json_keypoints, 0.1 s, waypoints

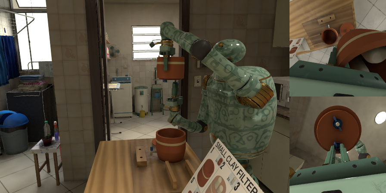R 358 -105 389, -2 -2 100, 71 70 3, 17. L 421 -56 491, 3 5 -100, -48 -88 -5, 10. Base. Camera 635 1065 540, -8 -98 -18, -100 8 -2
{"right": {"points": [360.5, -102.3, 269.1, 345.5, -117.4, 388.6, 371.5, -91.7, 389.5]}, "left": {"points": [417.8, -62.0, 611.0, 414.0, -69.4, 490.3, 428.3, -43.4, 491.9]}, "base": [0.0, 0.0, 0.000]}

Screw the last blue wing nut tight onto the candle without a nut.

{"right": {"points": [359.3, -102.1, 269.9, 350.2, -111.4, 389.6, 364.4, -97.3, 390.1]}, "left": {"points": [416.5, -58.9, 615.8, 414.7, -66.2, 495.6, 424.4, -48.7, 496.0]}, "base": [-0.1, 0.4, 0.000]}
